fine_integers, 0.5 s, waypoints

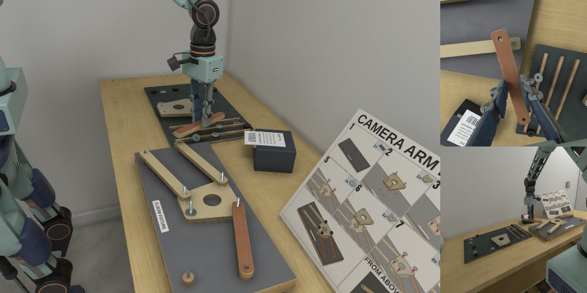R 559 -130 125, 0 0 -100, -43 90 0, 24. Base. Camera 302 -897 541, 33 78 -53, 93 -36 5
55857,-12986,12529,7005,-30618,-35,2448,0,0,0

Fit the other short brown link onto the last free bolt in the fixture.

47708,-30062,12450,12920,-28595,-49,1566,-9,12,-4
